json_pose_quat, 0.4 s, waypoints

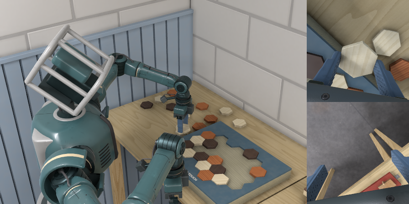R 331 -252 265, 0 0 -100, 0 100 0, 110. L 427 421 83, -1 1 -100, 43 90 1, 57. Base. Camera 274 -1179 1153, 2 86 -51, 100 -4 -4
{"right": {"position": [0.331, -0.252, 0.265], "rotation": [0.001, 0.000, 1.000, 0.000], "gripper": 0.110}, "left": {"position": [0.427, 0.421, 0.083], "rotation": [0.006, -0.220, -0.976, -0.004], "gripper": 0.057}, "base": [0.000, 0.000, 0.000]}

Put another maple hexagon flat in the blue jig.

{"right": {"position": [0.331, -0.252, 0.264], "rotation": [0.000, 0.000, 1.000, 0.000]}, "left": {"position": [0.516, 0.286, 0.099], "rotation": [0.002, -0.091, -0.996, -0.004], "gripper": 0.047}}
